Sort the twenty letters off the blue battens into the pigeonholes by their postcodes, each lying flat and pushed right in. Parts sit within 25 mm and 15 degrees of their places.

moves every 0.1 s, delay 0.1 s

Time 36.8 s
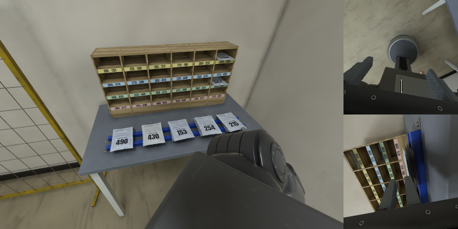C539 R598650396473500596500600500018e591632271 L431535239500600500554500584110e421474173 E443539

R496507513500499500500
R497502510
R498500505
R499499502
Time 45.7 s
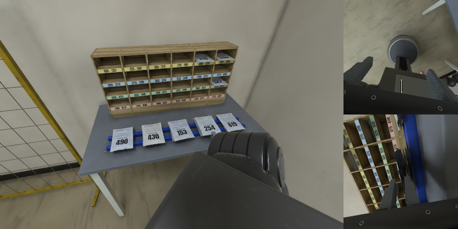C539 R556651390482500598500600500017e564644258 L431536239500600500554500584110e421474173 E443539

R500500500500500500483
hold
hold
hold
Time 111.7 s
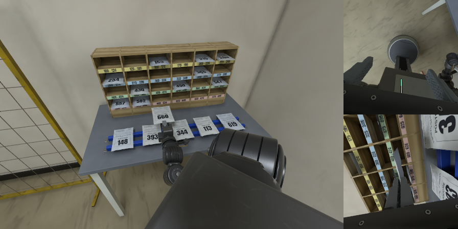C539 R491632393479506598501600494003e559649306 L431536239500600500554500584110e421474173 E443539

R550498525e562459527
R551498525499500500500e562451527
R551498525499500500500
R550498524498500499500
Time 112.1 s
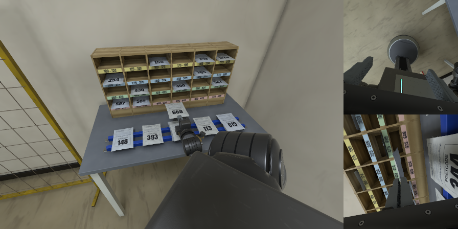C539 R511631404479508597502600493003e585633317 L431536239500600500554500584110e421474173 E443539

R550498524
R549498524498500500500
R550498524
R549497524499500500500e525459497
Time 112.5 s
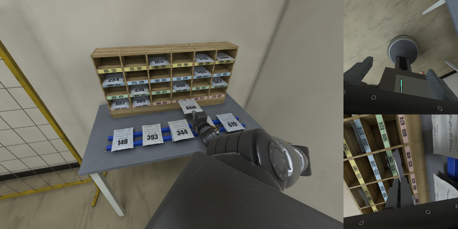C539 R532630414479510597502599490003e604609324 L431536239500600500554500584110e421474173 E443539

R549497523499500500500e520477482
R547497522498500500500e514492475
R538498517e508501477
R525499511e503505485
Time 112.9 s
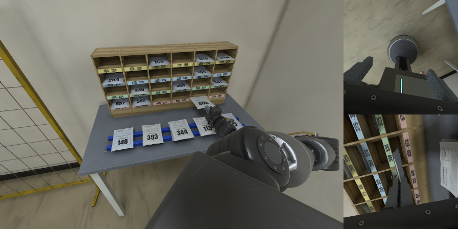C539 R552629424478512597502599488003e612597319 L431536239500600500554500584110e421474173 E443539

R512500505e501504492
R505500502e501501497
Re500500499
hold
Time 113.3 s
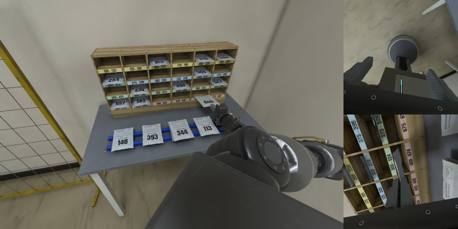C539 R559629427478513597503599487003e613598315 L431536239500600500554500584110e421474173 E443539

R499499499
R498500503e498505501
R497500511e494512502
R495501522e487521507
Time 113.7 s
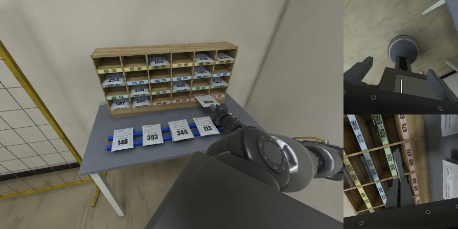C539 R559629428478513597503599488003e613599315 L431536239500600500554500584110e421474173 E443539

R492502534e478530514
R490503543e473528524
R489505547
R488507548
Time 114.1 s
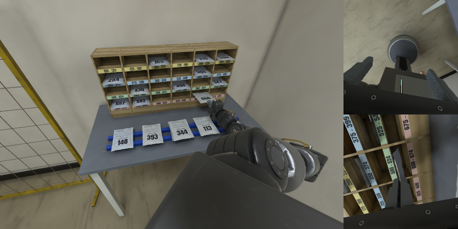C539 R556630440478512597502599488003e605609321 L431536239500600500554500584110e421474173 E443539

R489509545
R491510542
R492512538
R493510530
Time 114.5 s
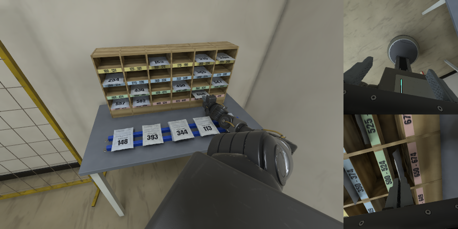C539 R551633459478512597502599488003e593612336 L431536239500600500554500584110e421474173 E443539

R495506520
R498501511499500499540
R500500504499500499540
R500499500500500500540
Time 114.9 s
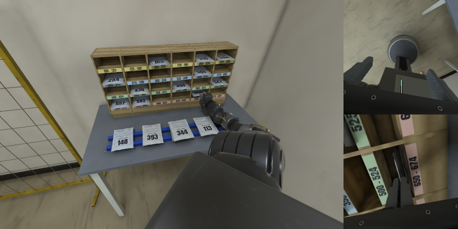C539 R549636469478513597503599487003e586613344 L431536239500600500554500584110e421474173 E443539

R500500499500500500536
R500500500e502497501
Re501497502
hold
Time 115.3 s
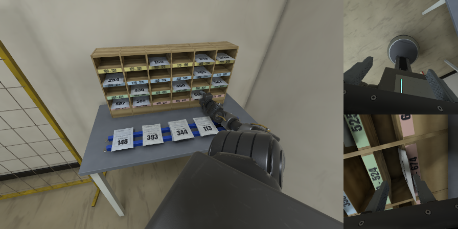C539 R549636469478513597503599487051e586613344 L431536239500600500554500584110e421474173 E443539

hold
hold
hold
R502499490
R504496479500500500466
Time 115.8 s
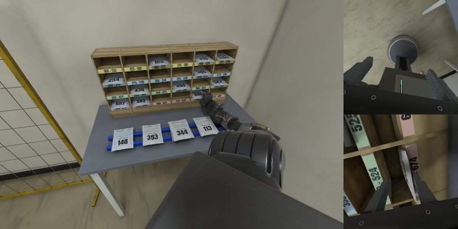C539 R549636469478513597503599487051e586612344 L431536239500600500554500584110e421474173 E443539

R506488466501500500500
R508482455e531496465
R508486447502500501500e531498458
R506494443503500501500e525504453
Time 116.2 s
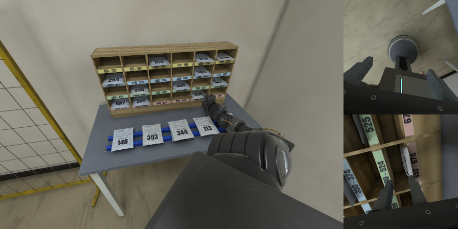C539 R551632456478513597503599487025e596612334 L431536239500600500554500584110e421474173 E443539

R506499442504500501500e519508450
R506500442504500501500e515508448
R506500442504500501500e512507447
R506501441504500501500e510505446
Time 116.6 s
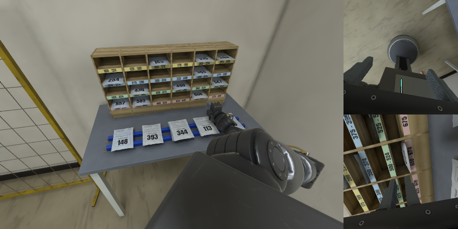C539 R554631433478509597502600491017e605613314 L431536239500600500554500584110e421474173 E443539

R506501440504500501500
R505500441504500501500
R505500442503500501500
R505501445503499501500
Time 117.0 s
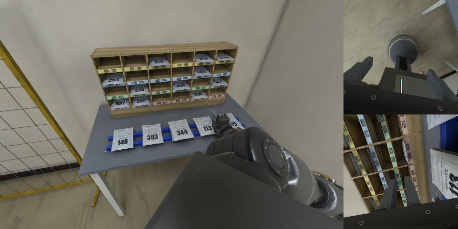C539 R557631408479504598501600496017e608615291 L431536239500600500554500584110e421474173 E443539

R504501456503499501500
R502501470
R501501485501500500500
hold
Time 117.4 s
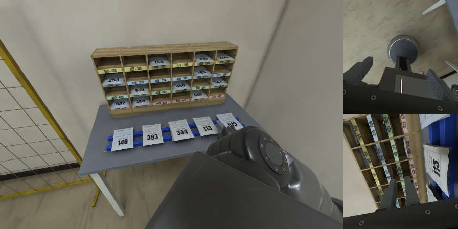C539 R559631390478501598500600499017e608613273 L431536239500600500554500584110e421474174 E443539

hold
R500500500
hold
hold
R499507500
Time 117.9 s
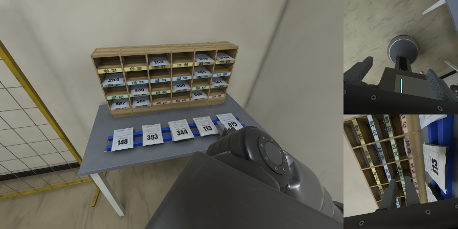C539 R559631389478500598500600500017e608613271 L431536239500600500554500584110e421474173 E443539

R498516500
R496528499e489515500
R495538499500501500500e484521500
R494543499e481524500
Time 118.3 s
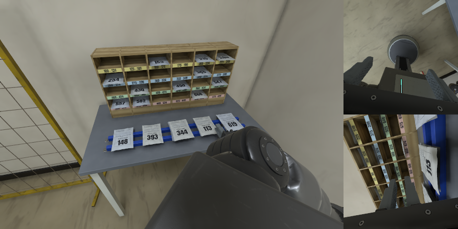C539 R558637389478500598500600500017e605616271 L431536239500600500554500584110e421474173 E443539

R494543500500501500500e480523502
R495532505
R495519511
R496509513
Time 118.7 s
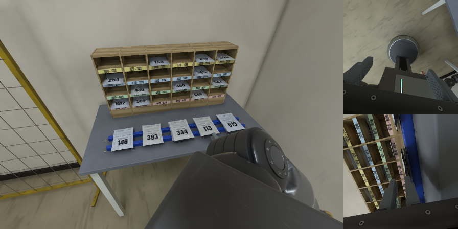C539 R556653389479500598500600500017e598625272 L431536239500600500554500584110e421474173 E443539

R498502510
R499499506
hold
hold
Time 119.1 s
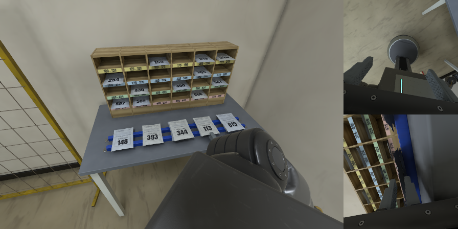C539 R555655393479500598500600500017e596628276 L431536239500600500554500584110e421474173 E443539

R500500499500500500483
hold
R500500500
hold
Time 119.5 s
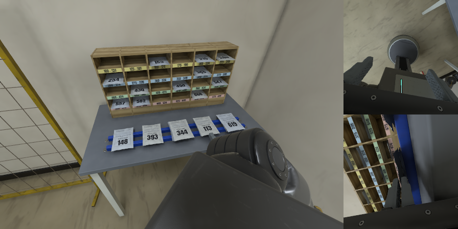C539 R555655393479500598500600500003e596628276 L431536239500600500554500584110e421474173 E443539

hold
hold
R500491499
R500480499
R500464498
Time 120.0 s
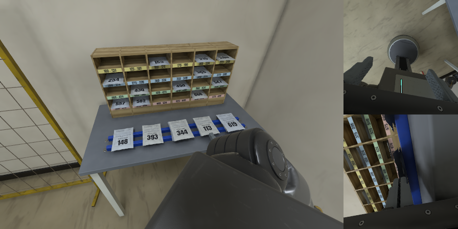C539 R555654393479500598500600500003e597627276 L431536239500600500554500584110e421474173 E443539

R497452498
R485450498501500500500
R471456500502500500500e499503508
R457465501503500501500e485519513
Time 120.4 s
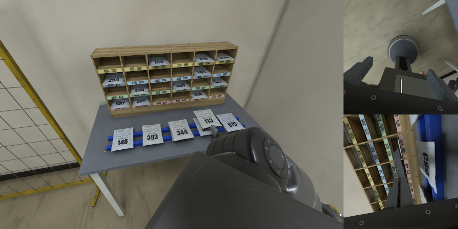C539 R552637393479500598500600500003e602622275 L431536239500600500554500584110e421474174 E443539

R449473502503500501500
R447477503503500501500
R447477503503499501500
R447477502504499501500
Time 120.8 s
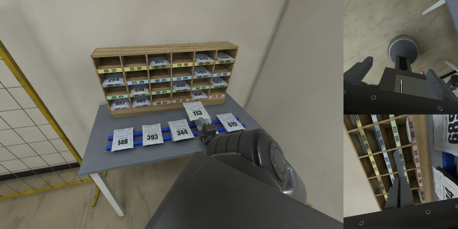C539 R533625393480497598499600503003e591633281 L431536239500600500554500584110e421474173 E443539

R447478501
R446478502503500500500
R446477502503500500500
R446477502503499501500
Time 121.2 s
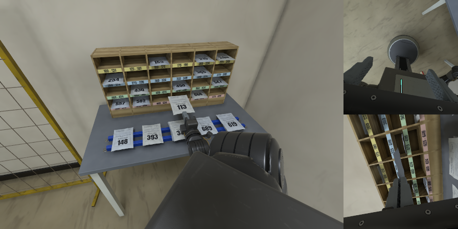C539 R511616394479492598498600507003e567648287 L431536239500600500554500584110e421474173 E443539

R447477502503499501500
R448478502503500500500
R447478502503500500500
R446478502503499501500
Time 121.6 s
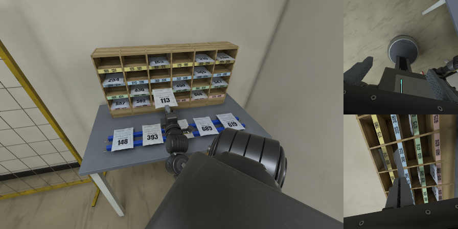C539 R489607395479488597498599512003e537655291 L431536239500600500554500584110e421474173 E443539

R446478502503499501500
R447477502503500501500
R447477502
R447477501503500500500
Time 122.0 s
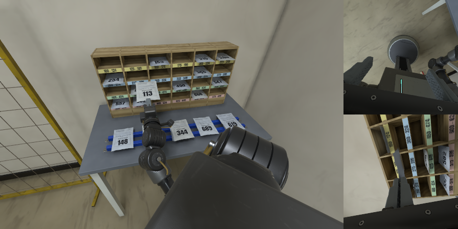C539 R467598396479484596496599516003e510653293 L431536239500600500554500584110e421474173 E443539

R447478501503499501500
R447478502503499501500e462482516
R447477502e466481522
R448478502503500500500
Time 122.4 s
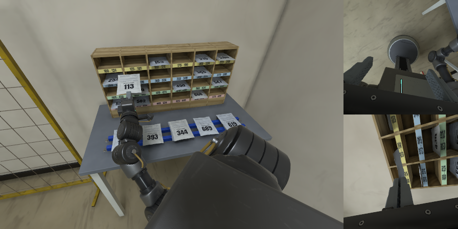C539 R445588396479480596495598519003e490645296 L431536239500600500554500584110e421474173 E443539

R451480502
R461484501502499500500
R473488500
R487495500
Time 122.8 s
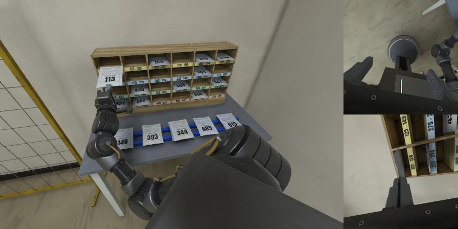C539 R425580397479477595495597523003e476637301 L431536239500600500554500584110e421474173 E443539

R497498500500500501500
hold
hold
R500500500
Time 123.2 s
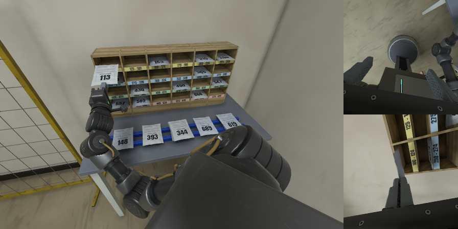C539 R422579397479476595494597523003e474635302 L431536239500600500554500584110e421474173 E443539

R499499504499500499500
R498497511497500499500
R496493521494500499500
R493490532491500498500
R491488541489500497500
